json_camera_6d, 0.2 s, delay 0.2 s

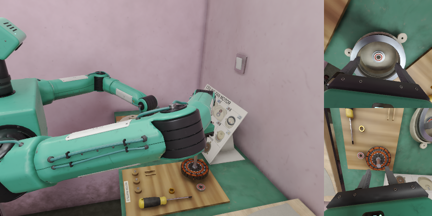R 149 157 867, -3 91 42, -46 -38 80, 42. L -74 171 1060, -3 92 40, 68 32 -66, 105. Base. Camera 651, 2 -91 -41
{"right": {"position": [0.149, 0.157, 0.867], "rotation": [-0.886, 0.173, -0.431, -0.463, -0.384, 0.799], "gripper": 0.042}, "left": {"position": [-0.074, 0.171, 1.060], "rotation": [0.736, -0.248, 0.630, 0.677, 0.316, -0.665], "gripper": 0.105}, "base": [0.000, 0.000, 0.000]}

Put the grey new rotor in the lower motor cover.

{"right": {"position": [0.149, 0.157, 0.866], "rotation": [-0.886, 0.173, -0.430, -0.463, -0.384, 0.799], "gripper": 0.042}, "left": {"position": [-0.071, 0.176, 1.063], "rotation": [0.735, -0.249, 0.630, 0.677, 0.315, -0.665], "gripper": 0.110}, "base": [0.000, 0.000, 0.000]}
